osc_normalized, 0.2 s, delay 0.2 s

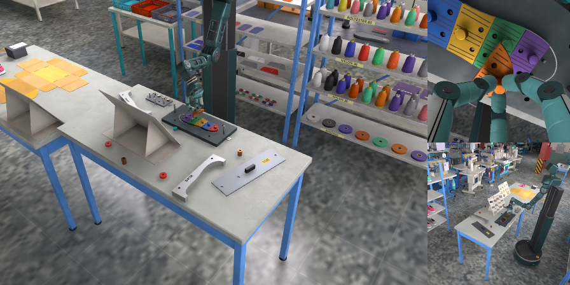R 439 -218 92, 0 0 -100, -73 -69 0, 9, tips 0 -11 152, 11 7 152, -11 7 152. Base. Camera 2155 -346 1204, -78 10 -62, 14 99 -1

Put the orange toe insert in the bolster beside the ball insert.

[-0.067, -0.138, -0.063, 0.002, -0.003, 0.039, 1.00, 0.000, 0.000, 0.000, 0.000, 0.000, 0.000, 0.000, 0.000, 0.000, 0.000, 0.000, 0.000]
